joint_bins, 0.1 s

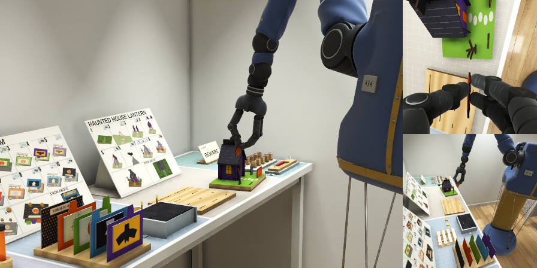R joints 16 144 -86 140 -9 -6 -40, 154 -716 170, 17 -17 -97, -65 72 -24, 0, tips 0 -11 176, 15 9 178, -15 10 178. Torso joints 715. Base. Camera 1143 1126 551, -41 -90 -17, -91 41 0

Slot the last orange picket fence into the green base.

135 126 111 124 136 125 112 0 128 128 128 128 128 128 128 128 128 128 128 128 128
